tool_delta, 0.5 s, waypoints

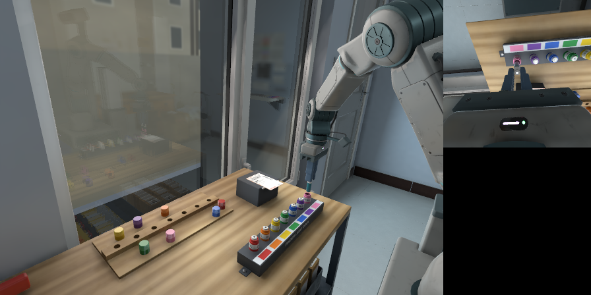R 304 355 746, 0 100 0, -67 0 -74, 13. Base. Camera 485, 1 33 94, 100 -2 0

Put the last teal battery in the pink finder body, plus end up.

R500500525499500500495 B500500500
